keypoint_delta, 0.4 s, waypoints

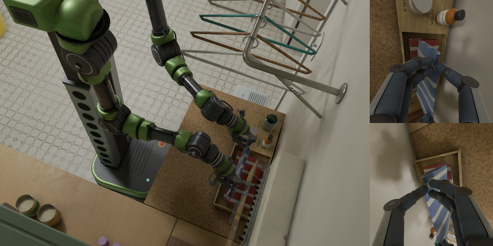R 236 1231 414, 37 90 -24, -78 44 44, 0, tips 0 -14 144, 12 4 144, -12 1 145. L 309 1232 595, 42 89 -14, 82 -45 -35, 0, tips 0 15 144, 12 -5 143, -12 -1 146. Base. Camera 2285, 4 87 48, 100 -4 0

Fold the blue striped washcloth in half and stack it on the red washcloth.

R526507489512493495513495495t500511495i500495498m500490495 L528508490506495495514492492t500489495i500504498m500512494 B499500500
